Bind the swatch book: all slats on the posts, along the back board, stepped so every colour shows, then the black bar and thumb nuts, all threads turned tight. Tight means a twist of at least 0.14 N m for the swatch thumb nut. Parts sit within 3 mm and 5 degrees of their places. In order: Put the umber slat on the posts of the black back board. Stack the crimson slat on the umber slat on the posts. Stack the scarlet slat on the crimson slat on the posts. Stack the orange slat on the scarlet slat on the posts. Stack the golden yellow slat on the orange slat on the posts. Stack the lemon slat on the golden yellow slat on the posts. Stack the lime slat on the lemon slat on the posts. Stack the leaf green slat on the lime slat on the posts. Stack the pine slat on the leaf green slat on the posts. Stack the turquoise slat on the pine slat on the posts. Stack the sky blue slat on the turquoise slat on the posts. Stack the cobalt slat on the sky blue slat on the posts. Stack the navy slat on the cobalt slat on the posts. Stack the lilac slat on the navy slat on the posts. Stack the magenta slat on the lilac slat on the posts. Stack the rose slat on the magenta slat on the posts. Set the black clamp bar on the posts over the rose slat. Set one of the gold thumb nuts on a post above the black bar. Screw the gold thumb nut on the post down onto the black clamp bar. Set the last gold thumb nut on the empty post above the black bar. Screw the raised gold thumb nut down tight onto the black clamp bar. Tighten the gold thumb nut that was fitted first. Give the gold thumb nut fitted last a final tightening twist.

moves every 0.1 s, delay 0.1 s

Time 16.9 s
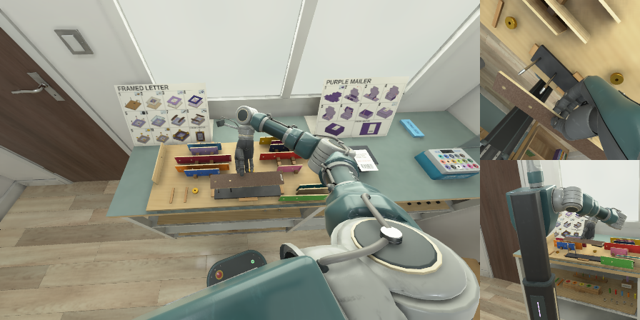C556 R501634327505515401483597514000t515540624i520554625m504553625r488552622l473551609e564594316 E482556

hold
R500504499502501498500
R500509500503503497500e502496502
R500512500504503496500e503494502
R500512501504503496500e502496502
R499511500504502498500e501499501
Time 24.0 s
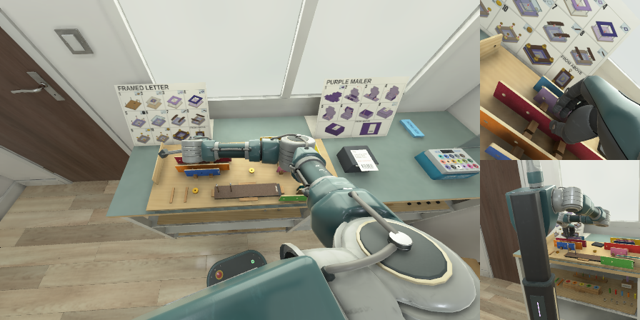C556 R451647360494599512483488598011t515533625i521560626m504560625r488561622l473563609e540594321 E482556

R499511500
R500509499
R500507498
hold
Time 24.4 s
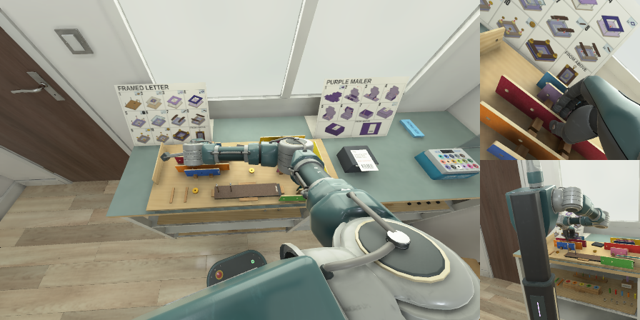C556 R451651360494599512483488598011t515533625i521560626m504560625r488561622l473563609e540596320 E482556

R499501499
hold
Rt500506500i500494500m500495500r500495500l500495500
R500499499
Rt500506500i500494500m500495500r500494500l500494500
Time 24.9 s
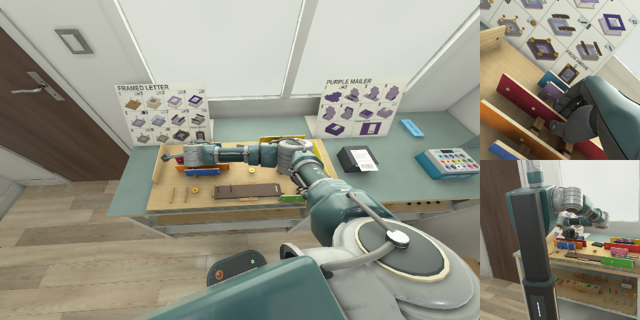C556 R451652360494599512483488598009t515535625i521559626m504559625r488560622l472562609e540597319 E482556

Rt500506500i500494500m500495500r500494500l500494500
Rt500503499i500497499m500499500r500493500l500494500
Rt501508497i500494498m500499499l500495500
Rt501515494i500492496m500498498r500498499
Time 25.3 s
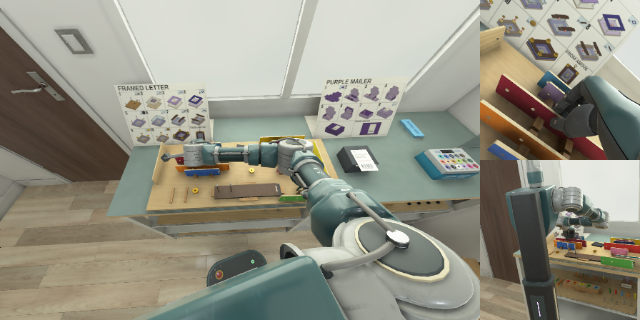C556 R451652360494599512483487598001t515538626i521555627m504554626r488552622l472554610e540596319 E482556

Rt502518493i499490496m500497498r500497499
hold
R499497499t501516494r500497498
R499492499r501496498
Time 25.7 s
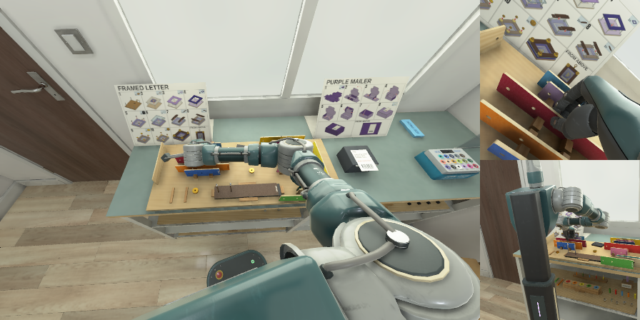C556 R451652360494599512483488598000t515540624i521555626m504553625r487551623l472551610e540597319 E482556

R499483499
R500474499499498499500e503486508
R502465497496497499500e506480511
R506457496492497499500
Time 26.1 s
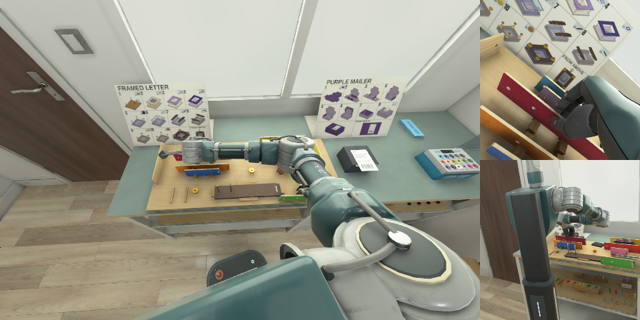C556 R451646360495599511482488598000t515540624i521555626m504553625r488550622l472551610e540594321 E482556

R513463492486499498500
R521479487480500497500
R526493484476500497500
R528498483475500497500
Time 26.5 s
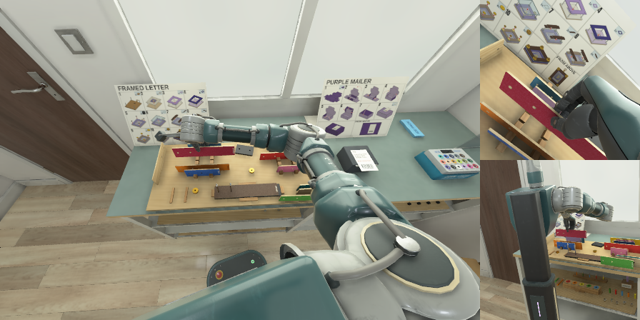C556 R456632356497600492480507598000t515540624i520555626m504553625r488550622l472551610e545586324 E482556

R529501483474501497500
R529502482474501498500e516497498
R529502482474501498500
R529503482474500498500
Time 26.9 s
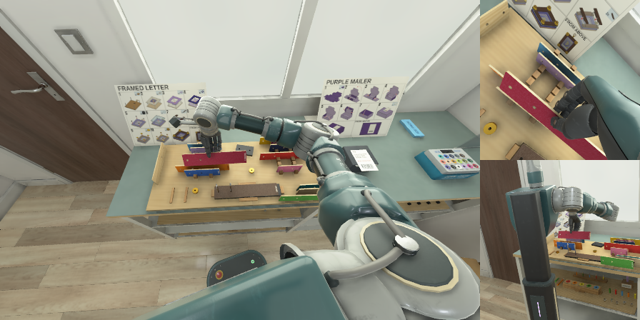C556 R469632348500590456481543588000t515540624i520555626m504553625r488550622l472551610e553585324 E482556

R528503481474500499500
R528503481474501499500
R529503482474501499500
R528503482474500500500
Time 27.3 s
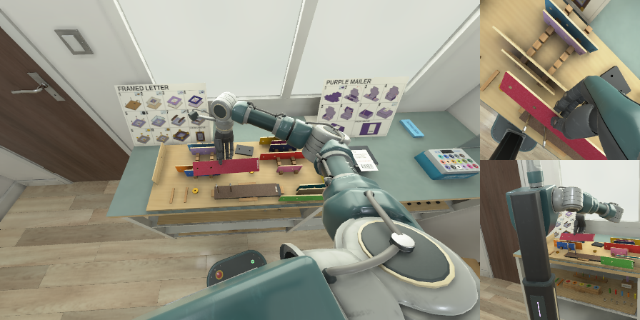C556 R481632339501567425483574566000t515540624i520555626m504553625r488550622l472551610e559587321 E482556

R528503481474500500500
R528504481474500500500e510505494
R525506483477500500500e508501497
R520509486482500500500t500515494i500489495m500498499e506501497
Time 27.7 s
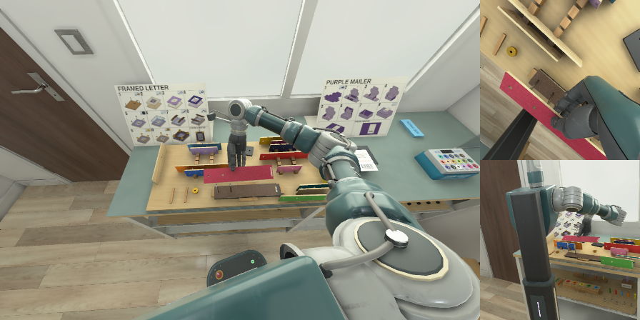C556 R494633331500534406483593533000t515540624i520555626m504553624r488550622l472551610e564590318 E482556

R512508491489500500500e502502498
R505504495495500499500
hold
hold
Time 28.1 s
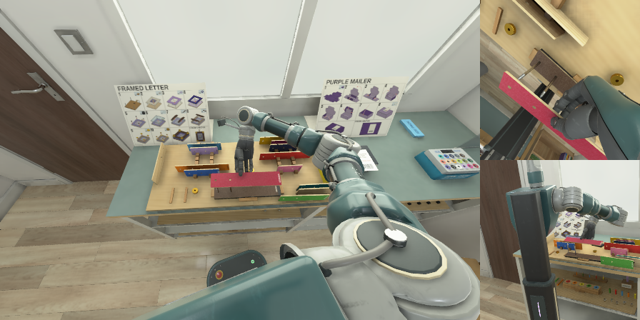C556 R500635327500515401483597515000t515540624i522554625m504553624r488550622l472551610e566590317 E482556

hold
R499500499
hold
R499503499
R498507498500499500500
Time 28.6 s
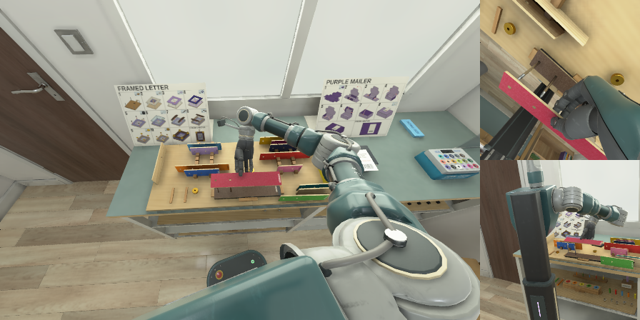C556 R500635327500515401483597515000t515540624i522554625m504553624r488550622l472551610e565590317 E482556

R498511498
R498512498
R499511498502500499500
R500510499
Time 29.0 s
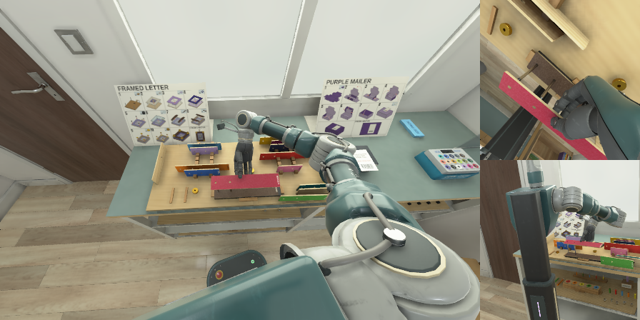C556 R499640327501515401483597515000t515540624i522554625m504553624r488550622l472551610e564592317 E482556

R500509499502500500500
R499507499502500500500
R499503498
hold
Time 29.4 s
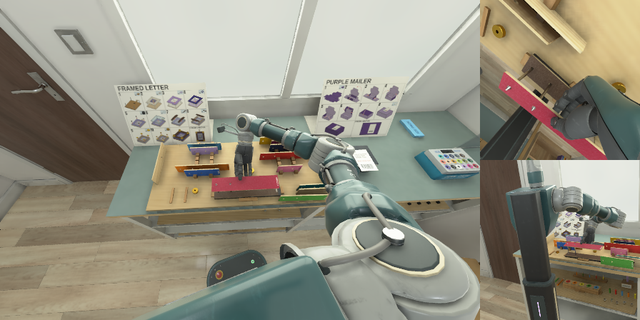C556 R499644327501518402484597518000t515540624i522554625m504553624r488550622l472551610e563593317 E482556

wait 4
R499499499t499516494m501499500
hold
hold
R500502499502500500500
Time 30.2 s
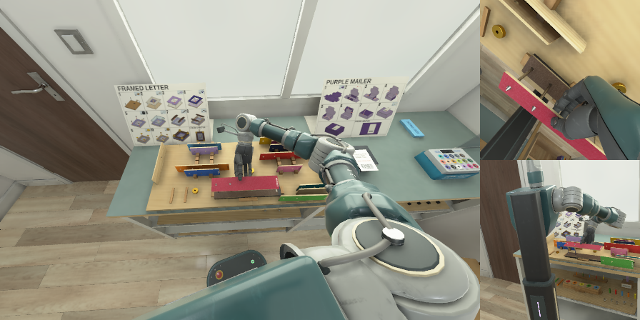C556 R499644327501518402484597518000t515540624i522554625m505553625r488550622l472551610e563593317 E482556

R500506499504500500500
R500512498506500500500
R500516498508500500500
R500517498508500500500
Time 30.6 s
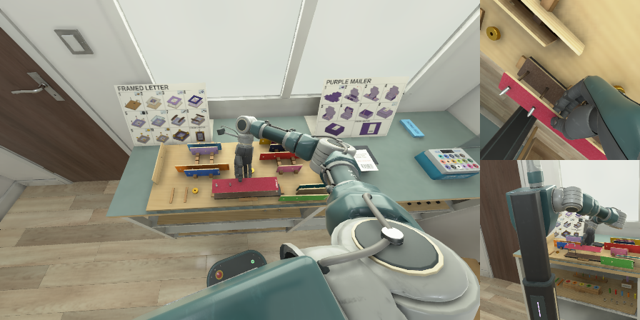C556 R499648327501525403484596524000t515540624i522554625m505553625r488550622l472551610e564593316 E482556

R499517498507500500500
R499513498506500500500
R499508498504500500500t500512496i499492498
R500504499t500504499i500497499m500499500r500499499
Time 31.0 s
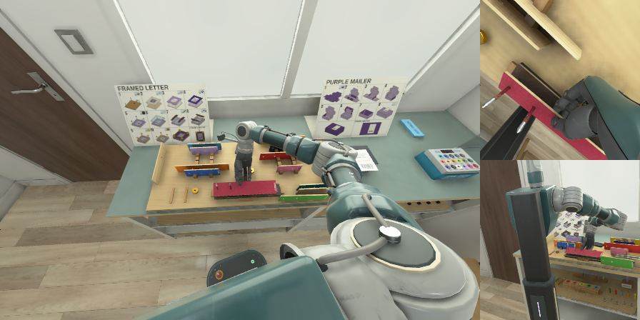C556 R499654327501534406483593533000t515540624i522554625m505553625r488550622l472551610e566595314 E482556

Rt500499500i500500499m500501500r500501500l500501500
Rt500499500i500501500m500502500r500502500l500502500
R499499498t500499500i500502500m500503500r500502500l500503500
Rt500498500i500502500m500503500r500503500l500503500
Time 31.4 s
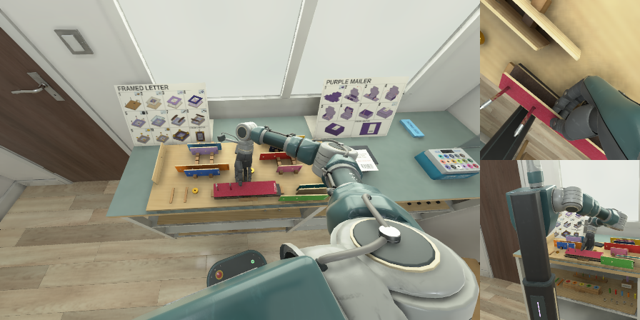C556 R499655327501535406484593534003t515537625i522556626m505555625r487552622l472552610e566595314 E482556

Ri500503500m500503500l500503500
Ri500502500r500502500
Rm500501500
hold
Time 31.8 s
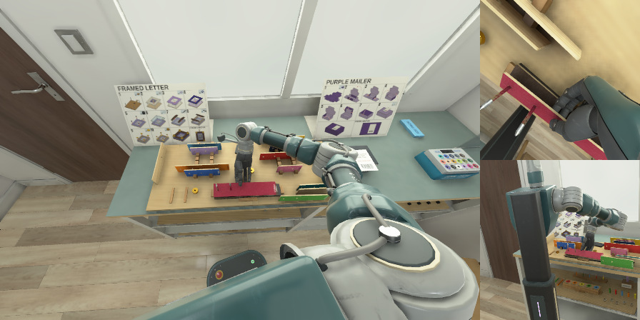C556 R499655327501534406484593534007t515536625i522559626m505557625r487555622l472555610e566595314 E482556

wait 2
R499499503
R499497507501500500500t500498500i500501500m500502501r500501500l500501500
R499489511503500500500r500506500l500506500
R499479512505500500500m500502500
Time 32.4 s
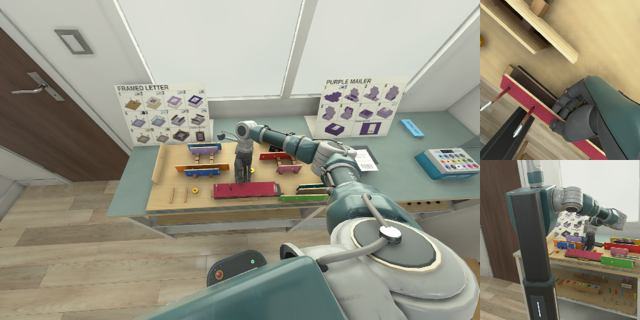C556 R499654329501535406484592535009t515535625i522560626m505559625r487556622l472556610e565595315 E482556

R501464510509500500500i499500500l500506500
R505455508513500500500e522476503
R514460510518501500500e530474499
R523474514521501500500
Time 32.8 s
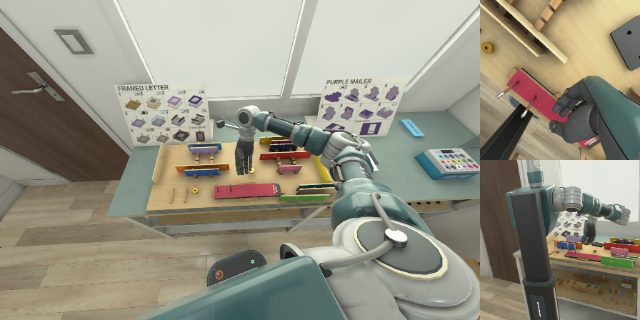C556 R501639334501550413483586549011t515534625i521560626m505560625r487561622l472563610e571588316 E482556

R532487517524500501500
R537494520525500501500
R539497519525500501500m499500500
R538497519525500501500l501499500
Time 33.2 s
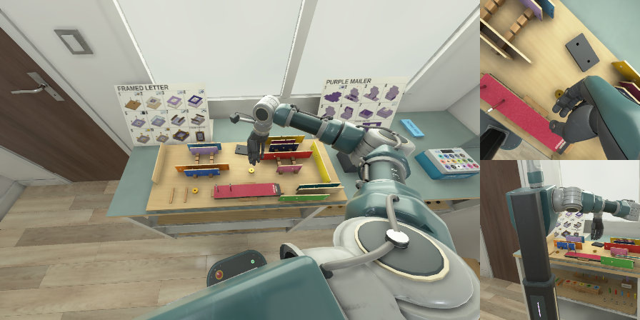C556 R515635343500577436483563576011t515534625i521560626m505560625r487561622l472563610e586579311 E482556

R538497519526500501500
R539498519526500502500
R539499519526501502500
R539500519526501502500
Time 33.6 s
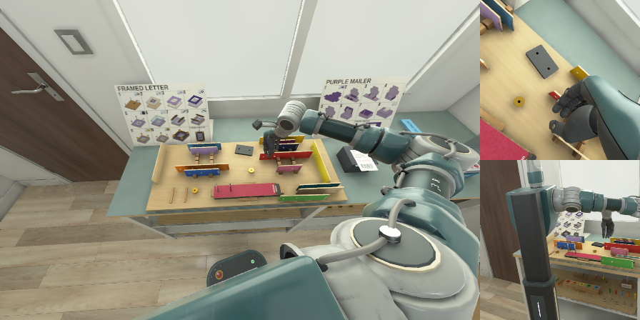C556 R531635353498595469482530594011t515534625i521560626m504560625r487561622l473562610e602571299 E482556

R536503518524501502500
R531508516521501502500
R523517512516501501500
R516523508511500501500
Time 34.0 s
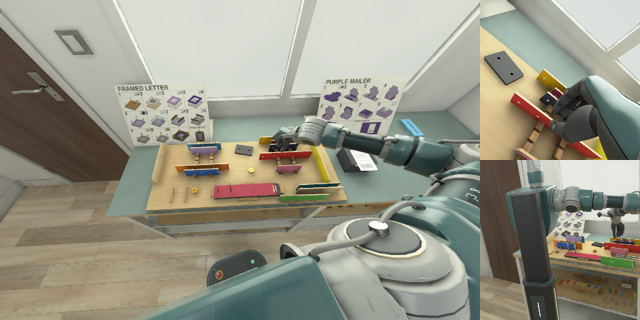C556 R546637363495600502482497598011t515534625i521560626m504560625r487561622l473562610e611563287 E482556

R509521505507500501500
R505514502504500500500
R501506500
R500501499
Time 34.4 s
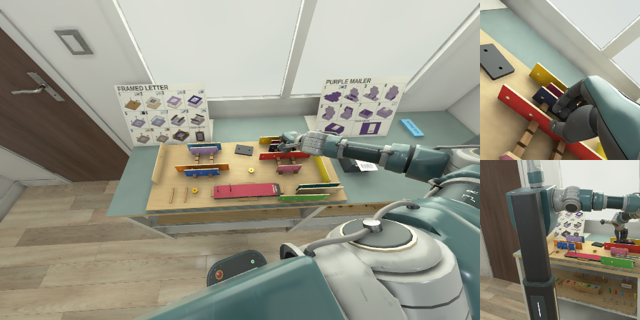C556 R550645365494599511482488598011t515534625i521560626m504560625r487561622l473562610e612564285 E482556

hold
hold
R500500499501500500500
R500502500
R500505500501501500500
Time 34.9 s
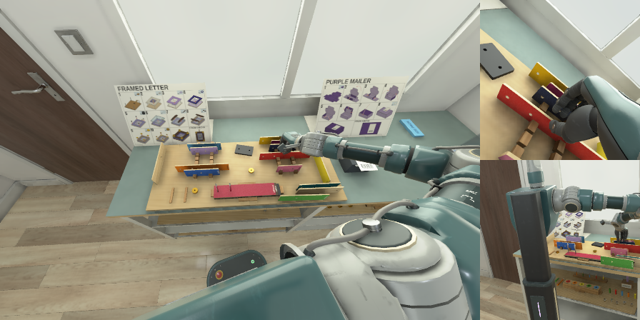C556 R550645365495599512482488598011t515534625i521560626m504560625r487561622l473562610e612565285 E482556

R499507500
R499509500501500500500
R499511499
R500510499
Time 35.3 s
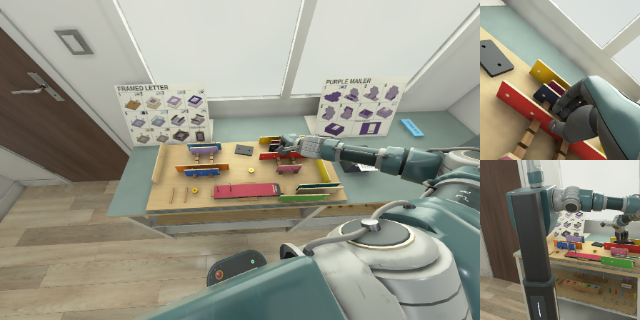C556 R550649366494599513482487598011t515534625i521560626m504560625r487561622l473562610e611567286 E482556

R500507499
R499503499
hold
hold
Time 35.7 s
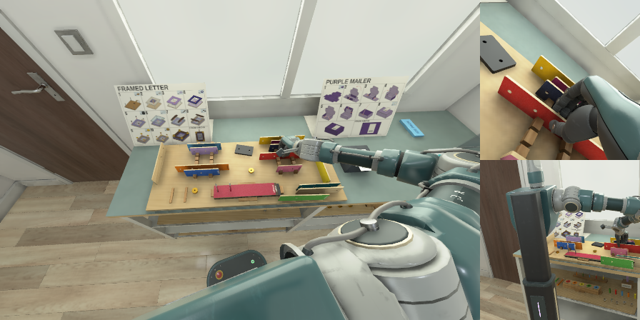C556 R550652366494599513482487597011t515534625i521560626m504560625r487561622l473562610e611568286 E482556

Rt500504499i500496499m500498500r500496500l500497500
Rt500506499i500494499m500495500r500494500l500494500
Rt500505500i500494500r500494499
Rt500504500i500496500m500495500r500494499l500494500
Rt500498500i500501500m500495500
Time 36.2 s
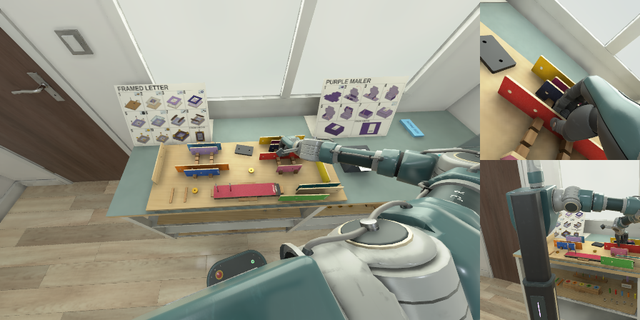C556 R550652366494599513482487598003t515538624i521556626m504556625r487555622l473557610e611569286 E482556

Rt500502499i500498499m501500500r500495500l500495500
Rt500508497i500495498m501500499
Rt501515495i500492497m500499498r500498500
Rt501517494i499491497m500497498r501497499
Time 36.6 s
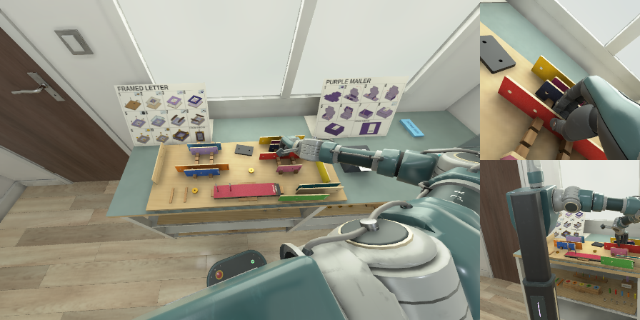C556 R550652366494599513482487597001t515538624i521555625m504554625r487551622l472552610e611568286 E482556

hold
Rt501515495
hold
Rm500498499
R500498499
R500494499
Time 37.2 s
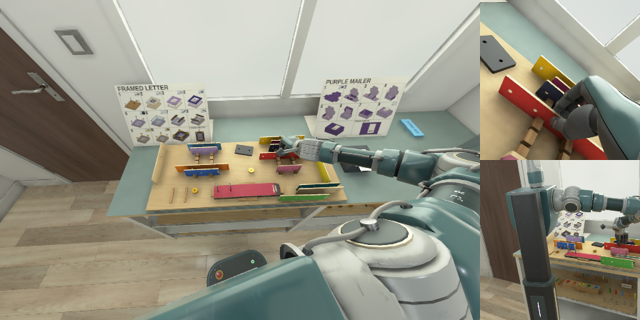C556 R550652366494599513482487597000t515540624i521554625m504553624r487551622l472551610e611568286 E482556

R499488499
R499478499499499500500
R498469498497497499500
R495460496494497499500r501496498
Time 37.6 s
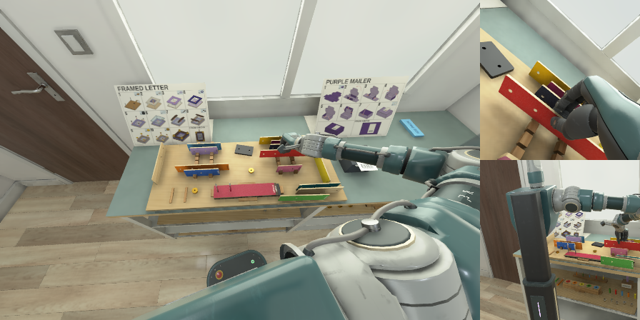C556 R550645366494599511481488597000t516540624i521555626m504553624r488550622l472551610e612566285 E482556

R489457493489497499500
R480469487483498498500
R471487482477499497500e487510522
R467497479474500497500e480518529
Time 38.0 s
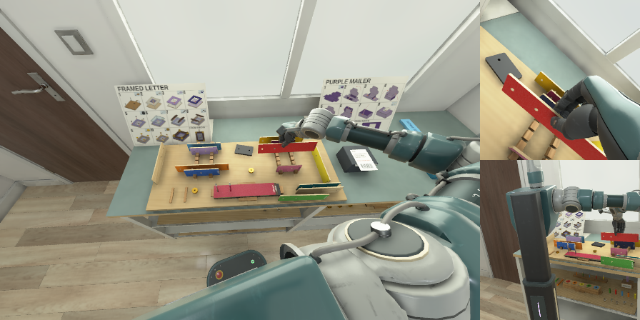C556 R544631362497600492478507597000t516540624i521555626m504553624r488550622l472551610e612561287 E482556

R467499479474500497500e476520531
R467502478474501497500e473520531
R467502479474501498500
R467503479474501498500t500514495i500490496r500498499
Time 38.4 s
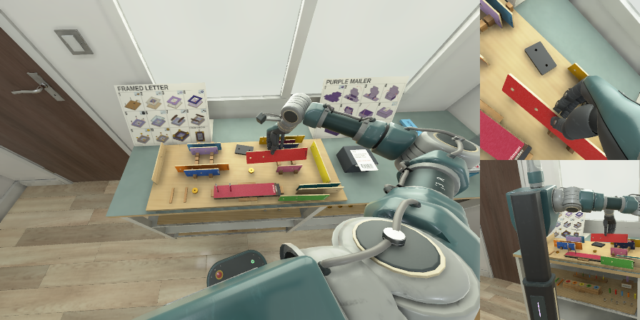C556 R531631351500590455480544588000t516540624i521555626m504553624r488550621l472551610e602569299 E482556

R468503479474501498500
R468503479474501498500
R468503479474501499500
R468503478474501500500
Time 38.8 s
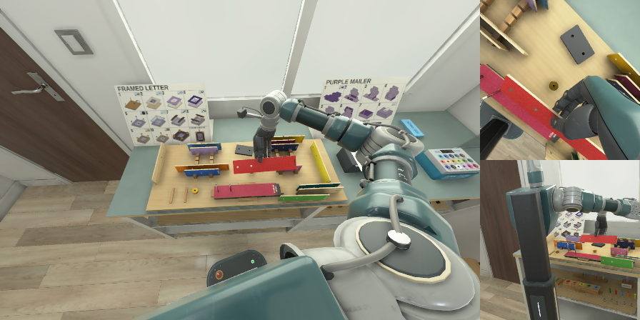C556 R517632341501566425483574565000t516539624i521554625m504553624r488550622l472551610e588577310 E482556

R469503478474500500500
R469504478475500500500
R470506478476500500500
R476508482481500500500
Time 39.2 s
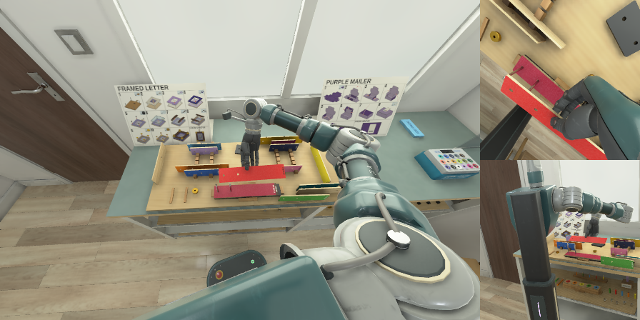C556 R504633332500533405483593532000t516539624i521554625m504553624r488550622l472551610e574585317 E482556

R483508487486500500500
R491505492493501500500
hold
hold
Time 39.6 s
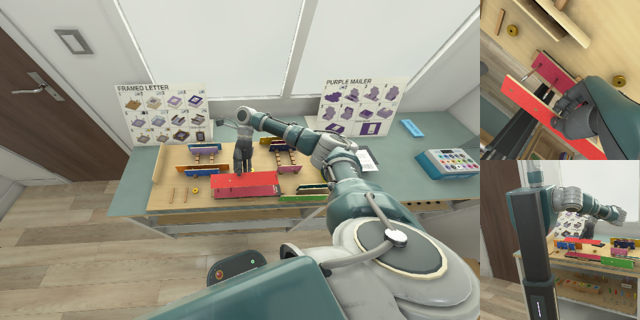C556 R498635327500515401483597515000t516539624i521554625m504553624r488550622l472551610e565590318 E482556

hold
R499503499
R499508499500501499500
R500511499m500499500r500497498
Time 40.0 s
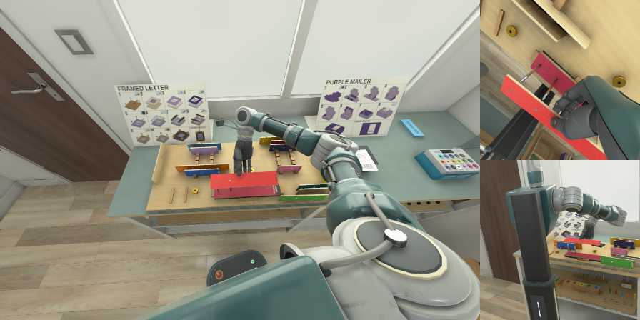C556 R498636327499516401483597516000t516539624i521554625m504553624r488550622l472551610e565591318 E482556

R500511500501501499500
R500511499502501500500
R499511498503500500500
R500509498
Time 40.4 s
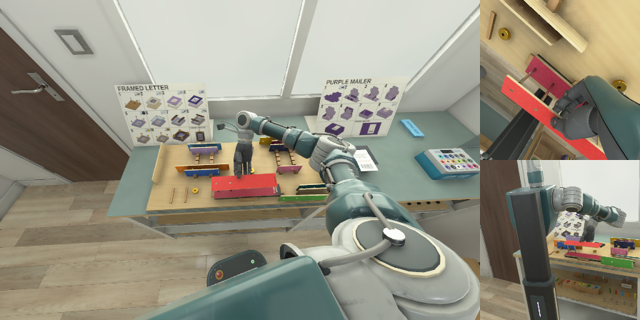C556 R498641327498517401484597517000t516539624i521554625m504553625r487550621l472551610e564592317 E482556

R499506499502500500500
R499503499
hold
hold
R500503499502501500500
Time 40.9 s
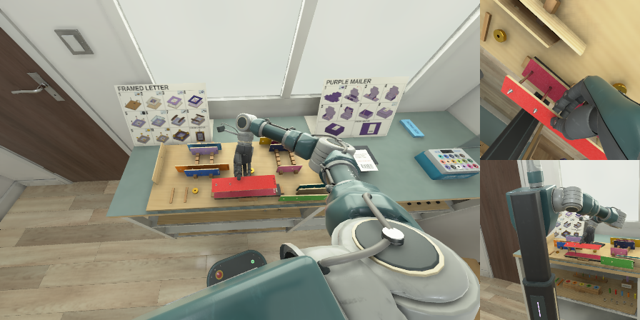C556 R498644327498519402484597519000t516539624i521554625m504553625r487550621l472551610e564593316 E482556

R500506498504501500500
R500511498506501500500e505499499
R500515498507501501500
R500517498508501501500
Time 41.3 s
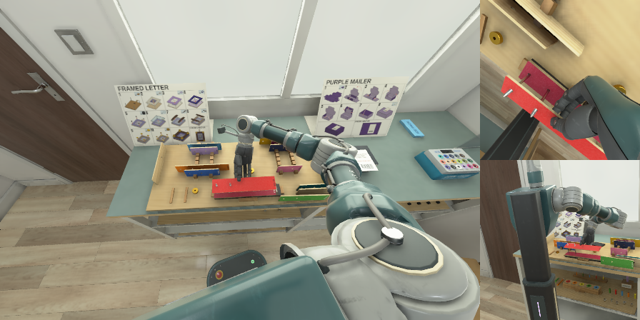C556 R498646327497524403484596524000t516539624i521554625m504553625r487550621l472551610e565593316 E482556

R500516498508501500500
R499512498506500500500
R499508498504500500500t500511496i499492497r501498499
Rt500504499i500497499r500499500
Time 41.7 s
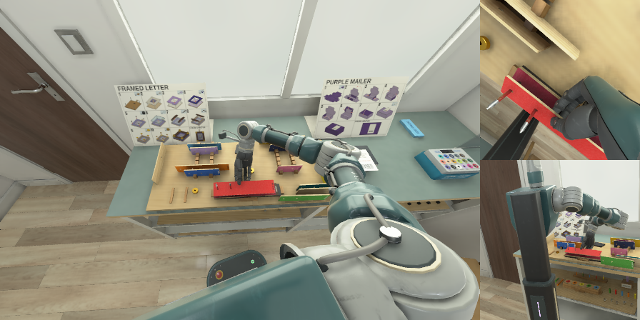C556 R498653327496534406484593534000t516539624i521554625m504553625r487550621l472551610e568594314 E482556

R500501499t500499500i500501500m500501500r500501500l500501500
Rt500499500i500502500m500502500r500501500l500502500
Rt500499500i500502500m500503500r500502500l500503500
Rt500498500i500502500m500503500r500503500l500503500
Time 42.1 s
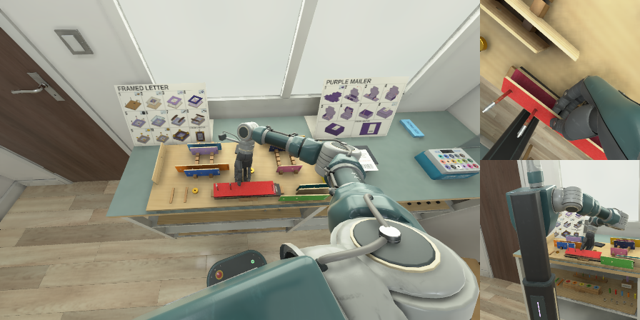C556 R498655327496536407484592536003t516537625i521556626m504554625r487551621l472552610e568594314 E482556

Ri500502500l500503500
hold
Ri500501500
Rm500501500
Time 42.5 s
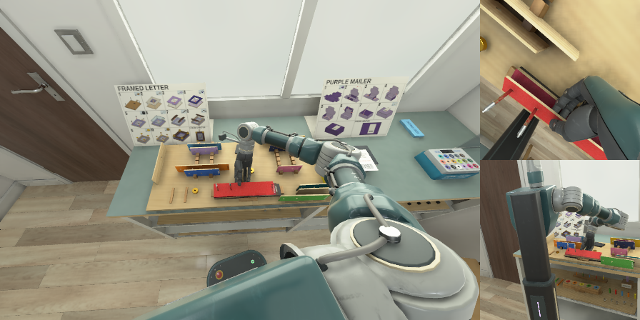C556 R498655327496536407484592536007t515536625i521558626m504557624r487554621l472555610e568594314 E482556

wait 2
R499499503
R499497507
R499488511502500500500
R499477513506500500500
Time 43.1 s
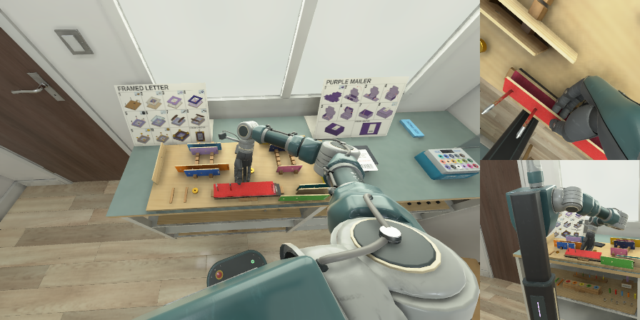C556 R498654329496535407484592536008t516536625i522559626m504558624r487554621l472556610e567594315 E482556

R497462510511501499500r500502500l500501500
R494454505516502499500r500505500l500506500
R486462504521502499500m500501501
R477478505523502499500
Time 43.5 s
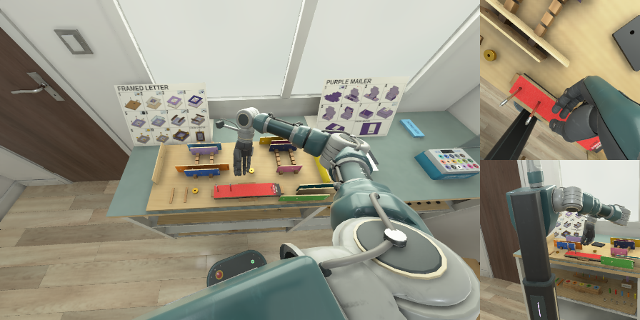C556 R497640333495549413485586549008t516536625i522559626m504558624r487556621l472558610e571587316 E482556

R468489506525502498500e490491509
R465495507526502498500
R465496507526502499500
R466497506526502499500
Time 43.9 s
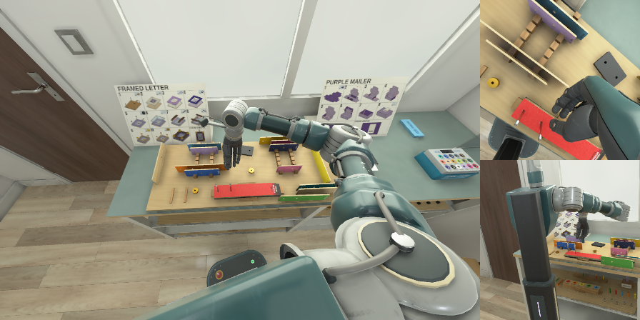C556 R485635338495577437488563577008t516535625i522559626m504559625r487559621l472562610e568584320 E482556

R466497506527502499500
R465497506527502499500
R465498506527502499500
R466499506527502499500
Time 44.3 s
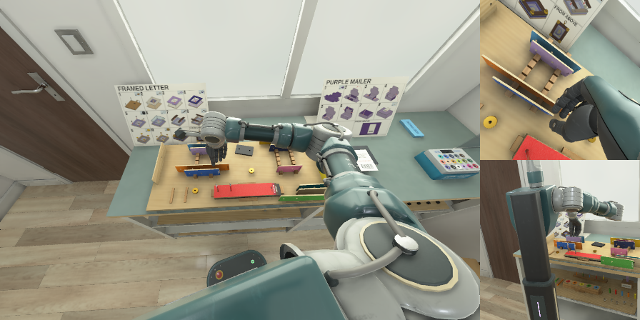C556 R470635342494595471491529595008t516535625i522559626m504559625r487559621l472562610e558585323 E482556

R467502505526502499500
R470507505524502499500
R476516503519501500500e473509498
R484522502513501500500
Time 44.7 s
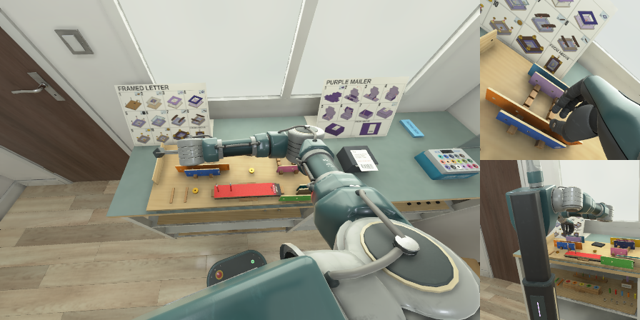C556 R457636346496600507494492600008t516535625i522559626m504559625r487559621l472562610e543588324 E482556

R490521501508501500500
R494516500505501500500
R497507499
hold
